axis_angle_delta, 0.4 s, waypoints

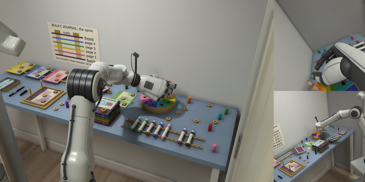R 742 226 120, 87 9 -48, 8 -100 -4, 0, tips 29 51 178, 30 78 175, 8 57 90, -14 54 83, -31 53 78. Base. Camera -168 -559 811, 56 65 -52, 75 -66 0

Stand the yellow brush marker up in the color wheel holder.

position: 0.0 0.0 -1.1; thumb: 0.1 0.4 -0.1; index: 0.0 -0.4 -0.2; middle: 0.0 -0.1 0.1; ring: 0.0 0.0 0.0; little: 0.1 0.0 0.0
